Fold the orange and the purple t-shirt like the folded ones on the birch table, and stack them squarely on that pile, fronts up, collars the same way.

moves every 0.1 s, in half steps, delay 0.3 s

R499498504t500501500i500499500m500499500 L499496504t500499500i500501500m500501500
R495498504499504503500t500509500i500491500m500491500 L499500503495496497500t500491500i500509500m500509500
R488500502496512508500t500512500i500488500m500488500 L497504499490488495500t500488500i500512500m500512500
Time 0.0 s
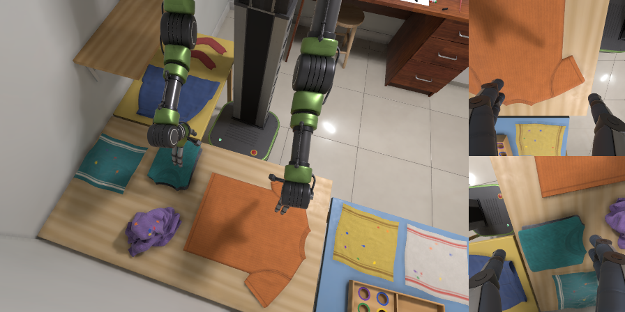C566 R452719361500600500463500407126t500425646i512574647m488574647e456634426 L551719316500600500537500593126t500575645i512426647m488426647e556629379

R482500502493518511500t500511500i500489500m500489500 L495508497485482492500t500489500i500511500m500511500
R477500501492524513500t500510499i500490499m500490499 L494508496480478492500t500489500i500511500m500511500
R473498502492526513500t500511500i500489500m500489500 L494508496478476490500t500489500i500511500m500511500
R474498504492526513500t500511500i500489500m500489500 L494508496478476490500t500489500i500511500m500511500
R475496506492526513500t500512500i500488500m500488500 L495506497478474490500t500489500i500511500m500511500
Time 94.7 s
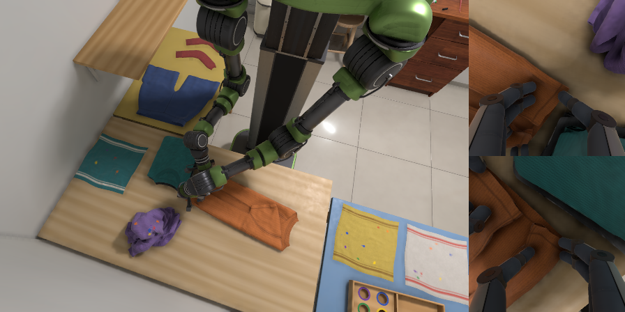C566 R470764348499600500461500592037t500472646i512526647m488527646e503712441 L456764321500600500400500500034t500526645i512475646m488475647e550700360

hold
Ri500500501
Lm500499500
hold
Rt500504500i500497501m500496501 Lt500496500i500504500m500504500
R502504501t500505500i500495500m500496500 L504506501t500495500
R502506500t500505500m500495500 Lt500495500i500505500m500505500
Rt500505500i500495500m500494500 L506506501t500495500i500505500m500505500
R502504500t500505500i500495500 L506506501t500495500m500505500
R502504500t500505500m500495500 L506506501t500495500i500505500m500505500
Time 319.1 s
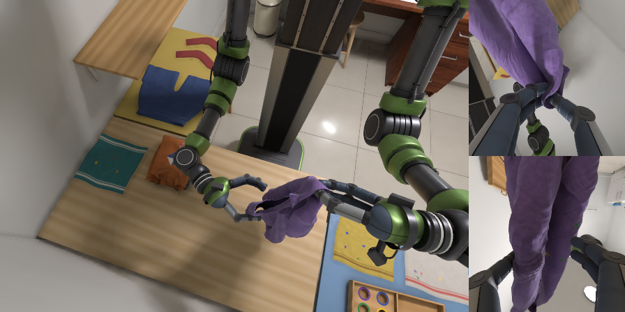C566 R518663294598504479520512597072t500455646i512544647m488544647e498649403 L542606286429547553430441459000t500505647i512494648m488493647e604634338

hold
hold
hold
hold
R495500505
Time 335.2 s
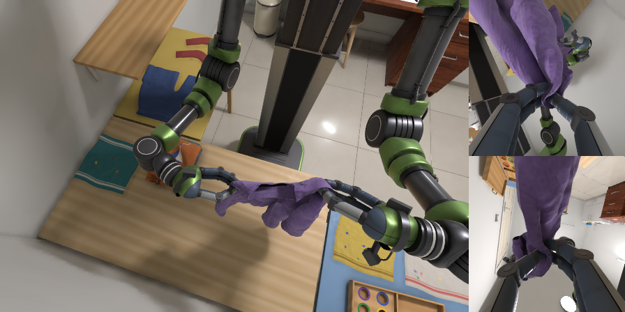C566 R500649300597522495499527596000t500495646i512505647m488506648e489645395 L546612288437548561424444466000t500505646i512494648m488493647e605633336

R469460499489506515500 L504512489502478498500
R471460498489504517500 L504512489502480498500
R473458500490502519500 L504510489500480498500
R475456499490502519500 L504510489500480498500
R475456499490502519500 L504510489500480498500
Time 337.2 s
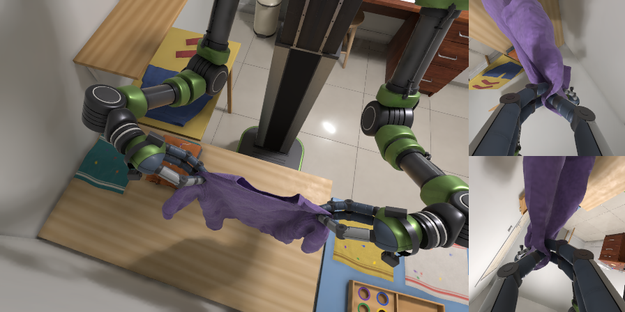C566 R482621297581554477491550586000t500495646i512504647m488506648e480640387 L548621277418551527446447435000t500505646i512494648m488493647e609642350

hold
hold
hold
hold
hold
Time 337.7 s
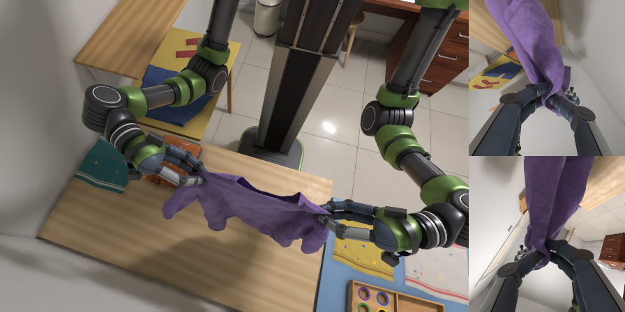C566 R482621297581554477491550586000t500495646i512504647m488506648e480640387 L548621277418551527446447435000t500505646i512494648m488493647e609642350

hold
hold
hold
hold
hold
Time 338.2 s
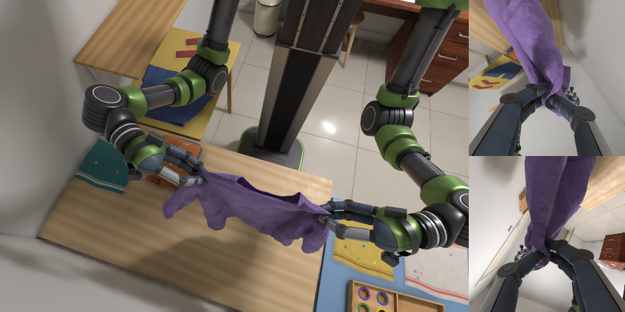C566 R482621297581554477491550586000t500495646i512504647m488506648e480640387 L548621277418551527446447435000t500505646i512494648m488493647e609642350

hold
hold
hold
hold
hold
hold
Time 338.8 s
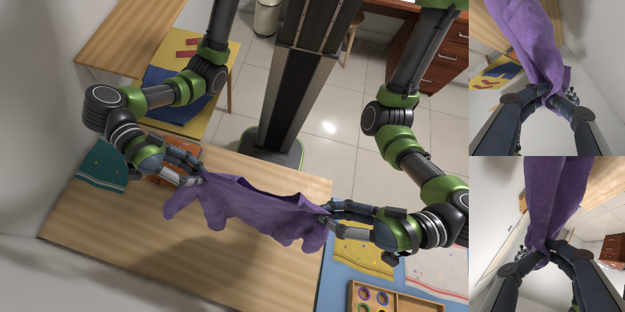C566 R482621297581554477491550586000t500495646i512504647m488506648e480640387 L548621277418551527446447435000t500505646i512494648m488493647e609642350

R500502492500502500500 L500504492500498500500
R498506480500506500500 L498508480500494498500
R495512466500508502500 L497514466502492498500
R491516459500510502500 L495516458502490498500
R489518451500510502500 L494518452502488498500
R490520447502512500500 L493520448499486496500
R490522445502512502500 L492522444499486496500
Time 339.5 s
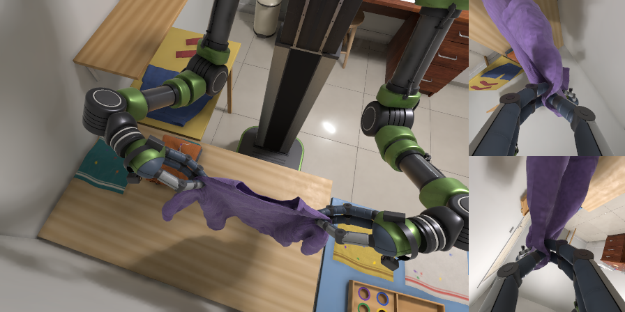C566 R481622294581554475493550586000t500495646i512504647m488506648e480640386 L547622274418551525447448434000t500505646i512494648m488493647e608641349

R490522443502514502500 L491522442501486496500
R487522441500514502500 L491522441501486496500
R489524439500514502500 L491524439501484496500
R489524439500514502500 L491524439501484496500
R489524439500514502500 L491524439501484496500
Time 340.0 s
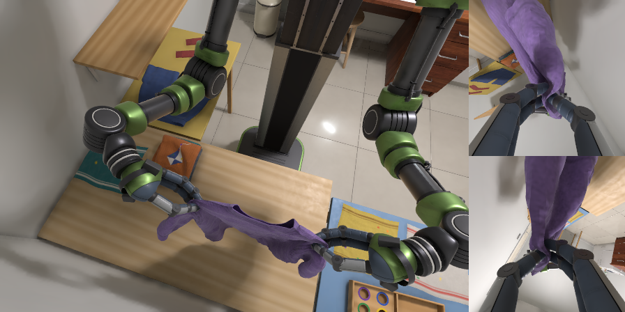C566 R479627282578555470499549587000t500495646i512504647m488506648e479637382 L545627262417553518452449429000t500504646i512494648m488493647e607639345

R488522443500514502500 L491522441499484496500
R490520445500514502500 L492522444500486498500
R491518449502512502500 L493520448500486498500
R490516453500512502500 L494518454502488498500
R491516459500510502500 L495514460501488496500
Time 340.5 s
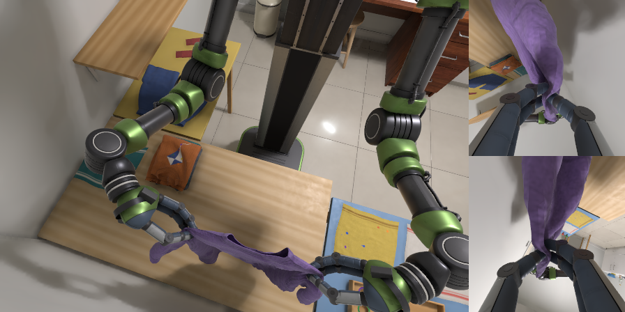C566 R476632268574556463508548587000t500495646i512504647m488506648e478634376 L543633248417556510458452423000t500504646i512494648m488493647e606635339

R495512466500508502500 L495512466
R498506480 L497508478500494498500
R498502492
R498500500500502500500
hold
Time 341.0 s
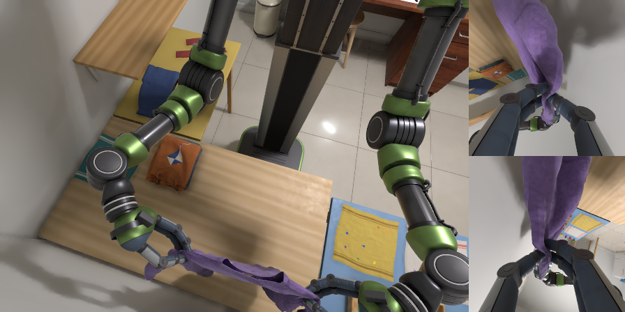C566 R474637258571557458514547587000t500495646i512504647m488506648e478631371 L541637238418557504464453419000t500504646i512494648m488493647e604632335

R501498504
hold
R501504504498500502500 L501504504498500500500
R502524508497500503500 L502522508496500501500
R503542514493502506500 L503542514492500500500
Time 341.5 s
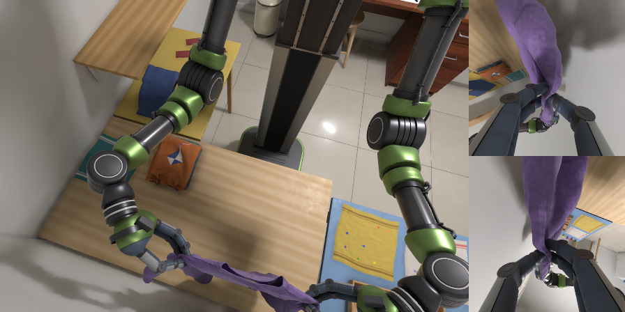C566 R474637256570557457515547587000t500495646i512504647m488506648e478630371 L541637236418557502465453419000t500504646i512494648m488493647e604631334

R504556518491502506500 L504554518490500500500
R507560521491502506500 L505558523490500500500
R508560525491500506500 L508560525490498500500
R508562529492500508500 L508562529489498498500
R510562535494500510500 L512562534489498496500
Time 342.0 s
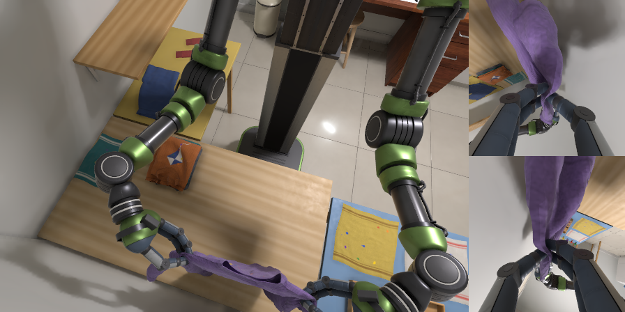C566 R474643258568558455514550586000t500495646i512504647m488506648e479633374 L541643237418558500465450421000t500504646i512494648m488493647e604633337

R511562541494502511500 L511562541489498494500
R514560546494502511500 L514560546489498494500
R517560551492502512500 L515560552489500494500
R518562553492502512500 L516560554489500494500
R518562555492500510500 L516562556489500494500
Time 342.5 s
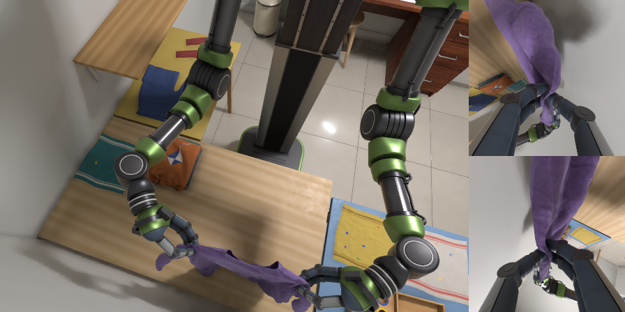C566 R475657263565559452511555583000t500495646i512504647m488506648e483638381 L543657243419559495465445424000t500504646i512495648m488493647e606639346

R516564556494500510500 L516564556489498494500
R516564556494500510500 L517564558489498494500
R517566558494500511500 L517566558489500494500
R519564559494500511500 L517564560489500494500
R520564561496500511500 L518566562490500494500
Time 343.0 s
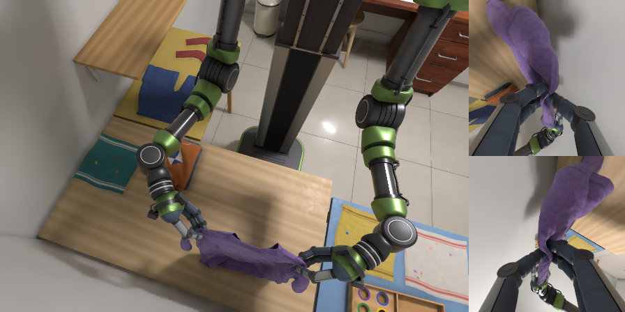C566 R479670274559561448508560579000t500495646i512504647m488506648e489645393 L546670254422562489463440429000t500504646i512495648m488493647e607645359

R520564563496500511500 L518564564490500494500
R520566565496500511500 L518564564490500494500
R520566565494500511500 L518564564490500494500
R520564565494500511500 L519564566490500494500
R520564565494500510500 L519564568490500494500
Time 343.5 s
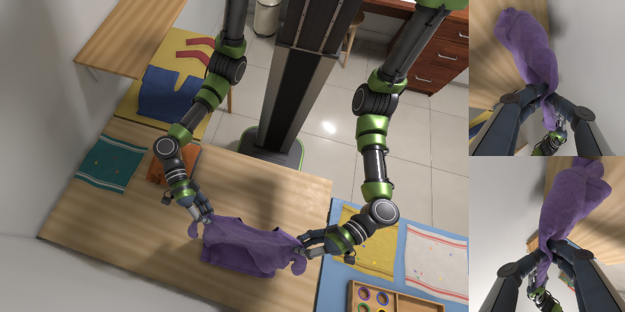C566 R482684286554564445503563577000t500495646i512504647m488506648e496649405 L550685266425564484460436434000t500504646i512495648m488493647e609649373

R521564567494500511500 L519564568490500494500
R521564567494500511500 L521566567488500492500
R521564567497500513500 L521566567488500492500
R521564567496500511500 L521564569488500492500
R521564567497502513500 L519562569490500492500
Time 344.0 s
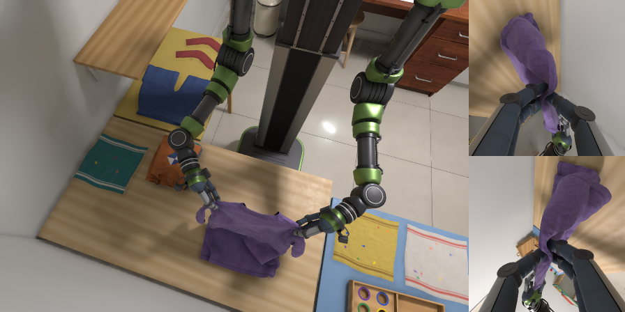C566 R486699300548566443498567575000t500495646i512504647m488506648e502651417 L554699280428566479457434438000t500504646i512495647m488493647e611651386

R521564567495502513500 L519562569490500490500
R521562567495502513500 L519562568490500490500
R521562569495500513500 L519562568488498490500
R521562569495500513500 L519562568488498492500
R521560567495500513500 L519560569488500492500
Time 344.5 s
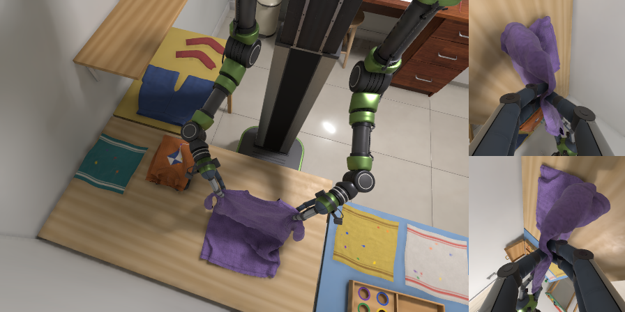C566 R491713314542569440492568573000t500495646i512504647m488506648e508651427 L558713294432568473453432444000t500504646i512495647m488493647e612651397

R521558567495500513500 L521558569490500492500
R521556569497500513500 L519556568490500490500
R521554567497500513500 L519556569490500490500
R521554567497500513500 L519554568490500492500
R520552565499502513500 L519552568492500492500
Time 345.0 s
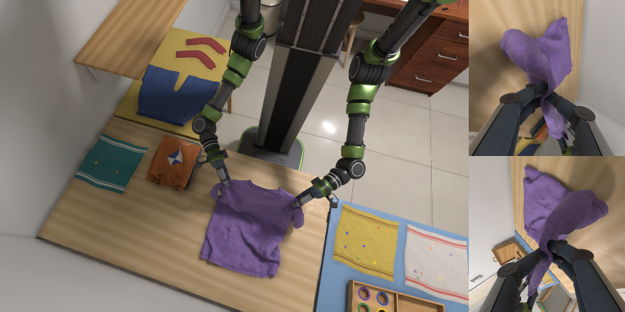C566 R495726328535570437485570570000t500495646i512504647m488506648e513650434 L562726308437570467449430450000t500504646i512495647m488493647e613650406

R520550565499502513500 L519550566492498492500
R520548565501502512500 L519548566494498491500
R520546563501500512500 L518546564494498491500
R520544563500500510500 L518544562494500491500
R519544559500500510500 L518544562494500491500
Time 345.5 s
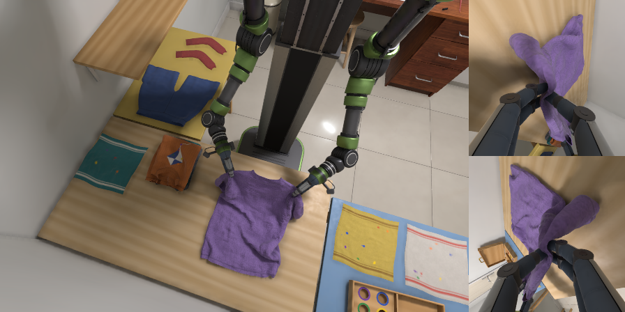C566 R499737342528572436479570569000t500495646i512504647m488506648e518649438 L566737322441571462445430454000t500504646i512495647m488493647e613649412

R517542560500502510500 L518542562494500491500
R519540557500502510500 L517540558494498491500
R517538558500502510500 L517536558494498493500
R516536556500500508500 L516536556494500493500
R516534554500500508500 L514534554494500493500
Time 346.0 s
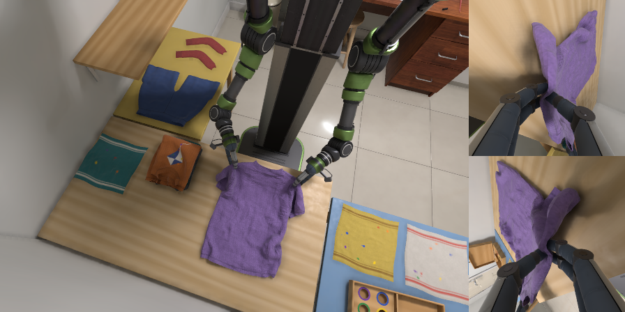C566 R503747355521573435474568569000t500495646i512504647m488506648e522648439 L570747335446573458441432457000t500504646i512495647m488493647e613648416

R514530544500500508500 L512528544496500493500
R510518526 L506518529
R505508511
hold
L500500500
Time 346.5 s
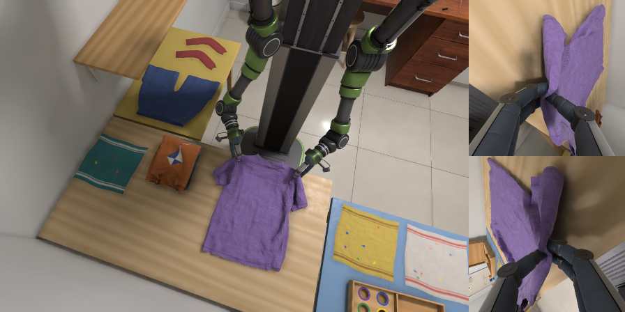C566 R506755367516574435470566568000t500495646i512504646m488506648e526648434 L573755347451574454437433460000t500504646i512495647m488493647e611648417

hold
hold
hold
L500500500
R500500500 L500502498
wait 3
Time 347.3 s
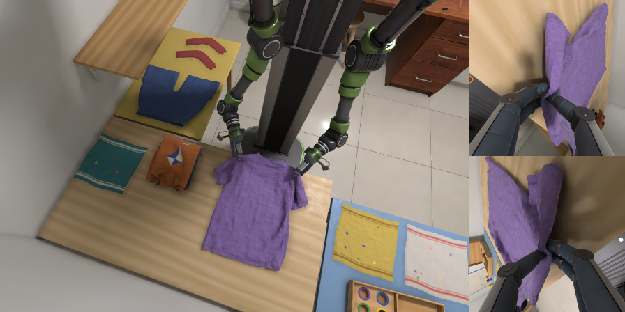C566 R507756368515575435469566569000t500495646i512504646m488506648e526648433 L574756348451574454437434459000t500504646i512495647m488493647e611648417

hold
R500500500
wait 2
R500502502505500497500 L501502504506500499500
R501504506513502493500 L503502505514498499500
R500506508518502490500 L504504507520498498500
R500504510522502489500 L504504509524498497500
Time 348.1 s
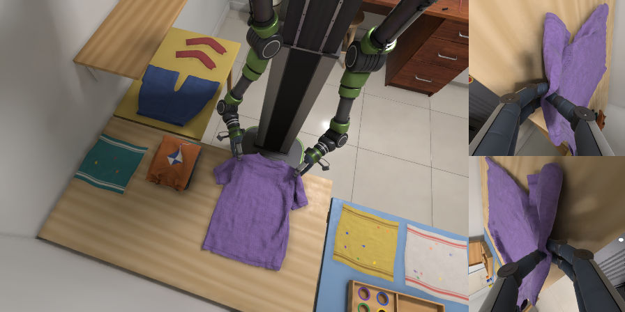C566 R507756368515575435469566569000t500495646i512504646m488506648e526648433 L574756348451574454437434459000t500504646i512495647m488493647e611648416

R500506510524502489500 L504506509526498496500
R503506512526502488500 L505506511530496496500
R503508512528504486500 L506508511530496496500
R503508512528504486500 L506508511530496496500
R502508510528502488500 L506506509528498496500
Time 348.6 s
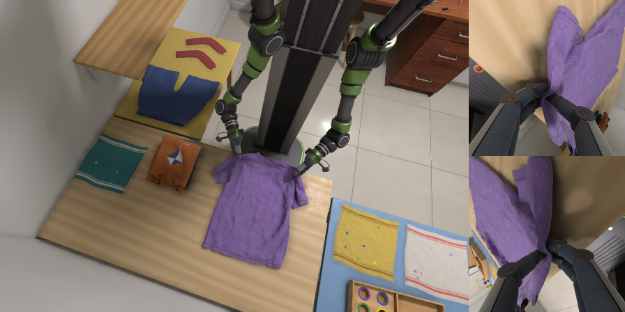C566 R507757370520582446475557578000t500495646i512504647m488506648e528648437 L574757350453582466436442449000t500504646i512495647m488493647e611647420

R500506510524502489500 L504506509528498496500
R500506510522502489500 L504506509524498497500
R500504508517502492500 L504504507520498498500
hold
L500500502
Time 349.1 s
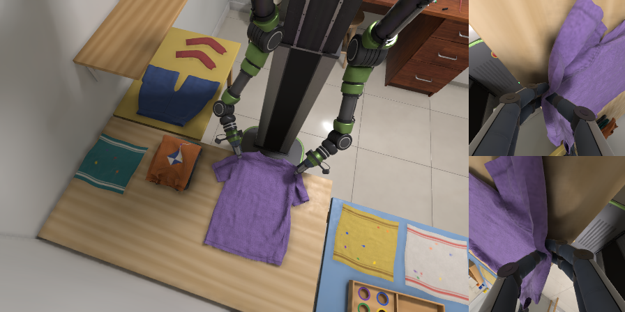C566 R508759372528588463481543588000t500495646i512504647m488506648e527647441 L575759353457589483436457437000t500504646i512495647m488493647e612646421

R500500500502500500500 L500500502502500500500
hold
R500500500
L500500500
Rt500519489i500486493m500484492 Lt500480488i500515492m500515492
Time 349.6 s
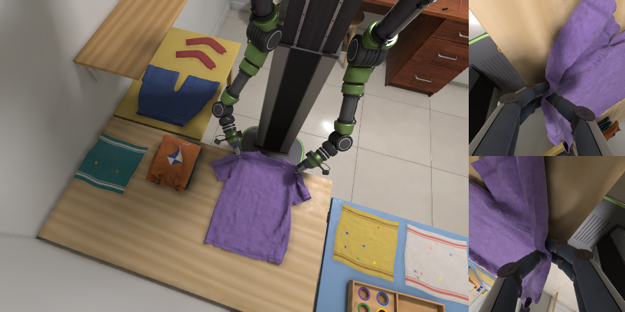C566 R508760373530590468483538591000t500495646i512504647m488506648e527647441 L576760353457590489436462433000t500504646i512495647m488493647e613646421

R502500502t500500496i500504498m500502497 Lt500500496i500497497m500498497
R503500503500500498500t500481500i500519500m500516499 Lt500521499i500482500m500483499
Rt500469500i500525501m500524500 L500500500500502500500t500527500i500476500m500476500
R500498502t500469501i500524501m500523501 Lt500526501i500477501m500477501
Rt500483500i500519500m500519500 Lt500518500i500482500m500483500
Ri500511500m500510500 Lt500509500m500491500
Ri500505500
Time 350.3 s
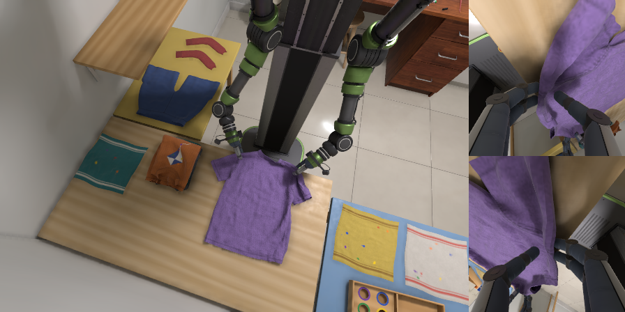C566 R508760374531590468483538591031t500474646i512522647m488522647e527647441 L576760353457590490436462434030t500524646i512478647m488477647e612646421

Rm500502500 Li500498500
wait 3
R500496500504500499500 L500496500504500499500
R498490500508498500500 L500490500507502496500
R496482499514498499500 L502482498513502493500
R494474499520496498500 L503474495517504492500
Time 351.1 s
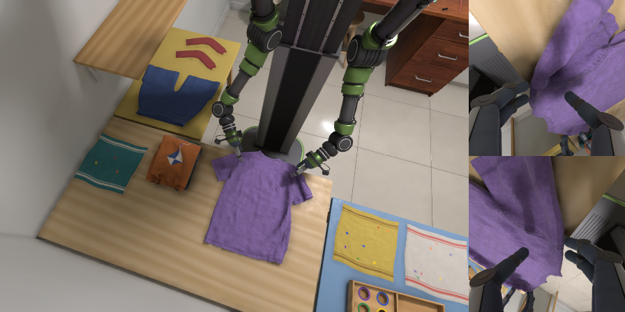C566 R508760374531590468483538591055t500463646i512535647m488536647e527647441 L576760353457590490436462434055t500537646i512465647m488465647e612646421

R494468499524496497500 L505468495520504489500
R491464498526496498500 L505464495524504489500
R491460498528496498500 L505460495526504486500
R491456496530494497500 L507454492528504486500
R491450496524490499500 L508450490522510487500
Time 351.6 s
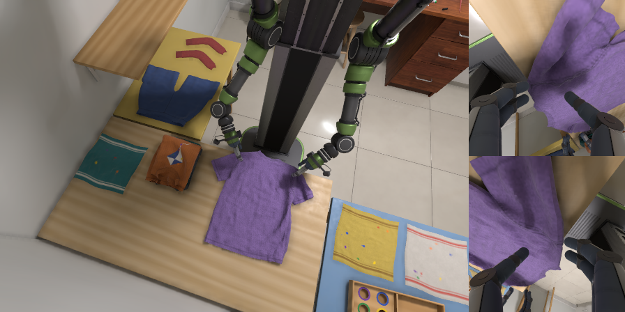C566 R508756374532592478482528594055t500463646i512535647m488536647e527646445 L576756353461592499433471432055t500537646i512464647m488465647e614646423

R489446494516482500500 L507446486512516491500
R485442489507476503500 L506442482503524493500
R484440481499470506500 L505440476497530495500
R481438471495468507500 L501438467495532497500
R480436464495468507500 L499436457493532497500
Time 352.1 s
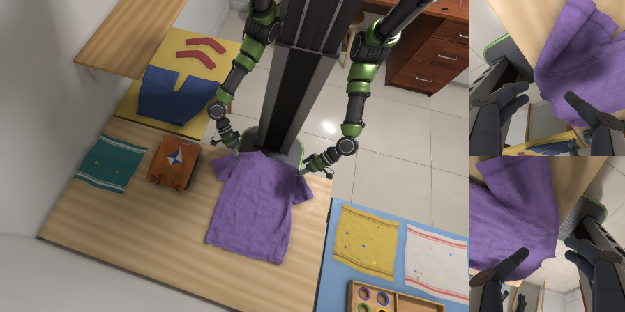C566 R506746373534594498476511596055t500463646i512535647m488536647e525646448 L578746352471594516427489433055t500537646i512464647m488465647e615645424

R476436458495468505500 L496436452493532497500
R473436453495470505500 L495436448493530497500
R475438452495472505500 L494438446493528497500
R475440452495474505500 L495440448494526499500
R478446456497478503500 L493446450494524499500
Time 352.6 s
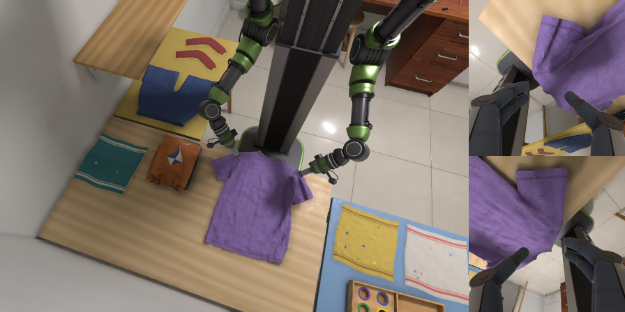C566 R501733368529596503454511588055t500463646i512535647m488536647e522647446 L578733345477596519413489451055t500537646i512464647m488465647e615646421

R479450460497480503500 L494450456496520499500
R485462470498484502500 L495462466496516499500
hold
L499492494
hold
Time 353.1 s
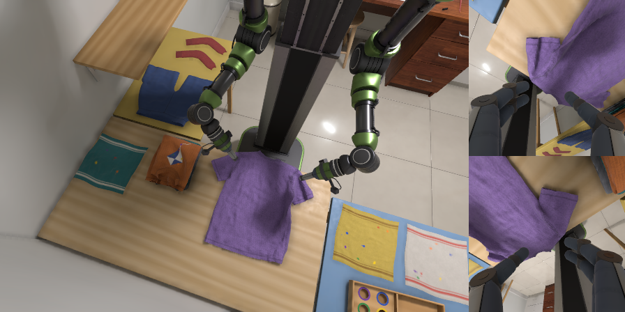C566 R496721358525597505439512578055t500463646i512535647m488536647e516649439 L577721333482597518406488469055t500537646i512464647m488465647e614649412

hold
R500498502
hold
hold
R508496488498498500500t500508500i500491500m500491500 L502496502t500495500i500505500m500505500
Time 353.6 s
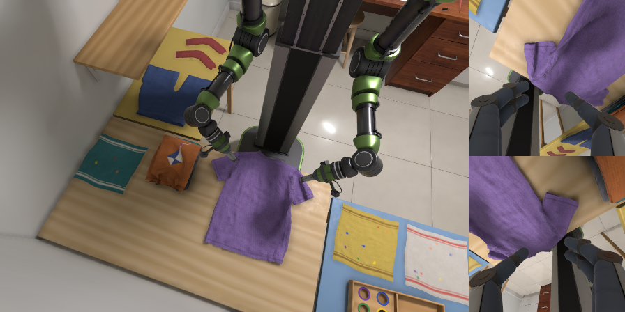C566 R495718355524597506435511575055t500463646i512535647m488536647e515650437 L577718331483597517404488473055t500537646i512464647m488465647e614649410

R517492476497496503500t500512500i500488500m500488500 L504492501500500498500
R526488461495494505500t500512500i500488500m500487500 L506488501498500498500t500495500i500505500m500505500
R531484454495492505500t500503499i500497499m500497499 L508486498497500497500t500499500i500501500m500501500
R534482450495492505500t500510497i500492498m500492498 L508484498t500493499i500505499m500505499
R535480445495490505500t500503499i500498499m500497499 L508482498497500497500t500497500i500503500m500503500
R539480442493490506500t500510497i500492498m500492498 L508482500497500497500t500494498i500505499m500505499
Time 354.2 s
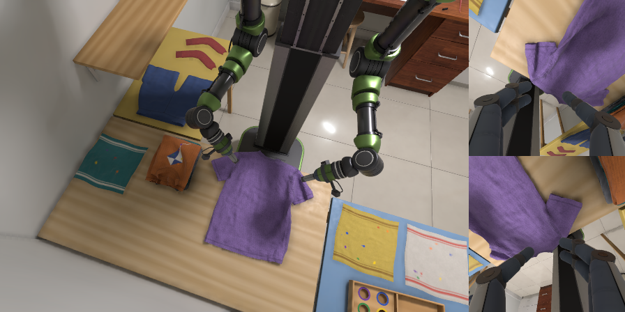C566 R497717352522597505434512574035t500473646i512525647m488526647e513650437 L577718331484597517404489473047t500532646i512469647m488469647e614649410

R541478436493490506500t500499502i500500501m500500501 L508480500495500497500t500501500i500501500m500501500
R545478433493488506500t500503500i500497500m500497500 L508480500495502497500
R546476430493488508500t500496502i500503501m500503501 L510478500495502497500t500502501
R548474428492488508500i500502501 L510478498495502495500
R547474426492488508500 L510478498
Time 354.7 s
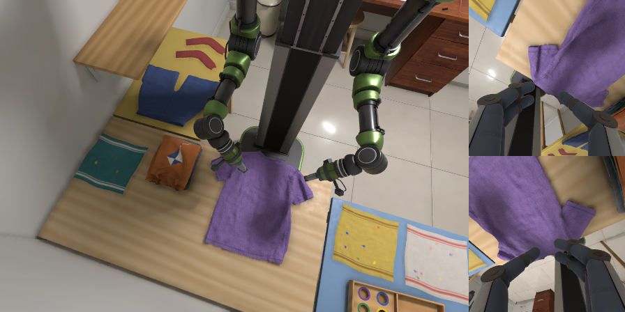C566 R505714340518598503428511569020t500481643i512519645m488519645e509651432 L579714330486598515404490473037t500527645i512473646m488473646e614649411

R549474424491486506500 L510476498495500495500
R550474421492486508500 L512476499
R552472421492486508500 L512476499495500495500
R552472421492486508500 L510476500
R552472421492486508500 L510476498495502495500
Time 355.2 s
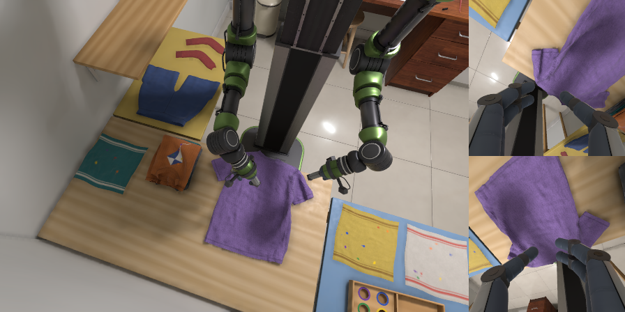C566 R514709324512599499421510561026t500478645i512521647m488521646e505651420 L581710329489599512404492474039t500529645i512473646m488473646e614649413

R552472421492486508500 L510476498
R552472419492486508500 L512476497495502495500
R550472421492486508500 L512476499495500495500
R550472421492486508500 L510476500495500495500
R549474424490488508500 L510476500495500497500
